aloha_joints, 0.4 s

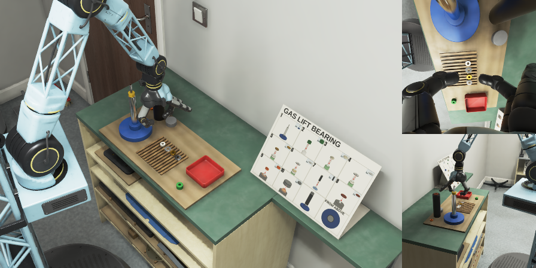R joints -13 24 9 128 -9 26 20, 535 178 944, 4 1 -100, 99 15 4, 39, tips 0 -32 158, 30 122 159, 0 30 160, -30 125 157. Torso joints 528. Camera 26 -1191 2269, 33 64 -69, 89 -45 0
[-0.231, 0.419, 0.150, 2.237, -0.156, 0.454, 0.353, 0.26, 0.000, -0.032, 0.158, 0.030, 0.122, 0.159, 0.000, 0.030, 0.160, -0.030, 0.125, 0.157, 0.528]

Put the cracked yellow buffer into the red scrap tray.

[-0.315, 0.283, 0.162, 2.184, -0.084, 0.664, 0.524, 0.26, 0.000, -0.032, 0.158, 0.030, 0.125, 0.157, 0.000, 0.030, 0.160, -0.030, 0.124, 0.157, 0.528]
